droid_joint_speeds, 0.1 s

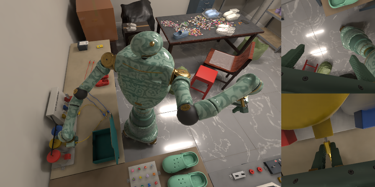R joints 55 34 -63 49 81 -85 97, 545 -391 871, 5 -12 -99, -86 -51 1, 13. L joints 110 5 59 123 12 130 -3, 148 503 1305, 0 0 -100, 0 -100 0, 110. Torso joints 448. Base. Camera 626 173 1943, -54 -17 -82, -32 95 1

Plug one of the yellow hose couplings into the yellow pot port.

[0.12, -0.19, 0.05, -0.55, -0.01, 0.14, -0.39, 1.00, -0.02, -0.05, 0.00, 0.00, -0.02, 0.02, 0.03, 0.00, 0.000, -0.003, 0.002, 0.01]
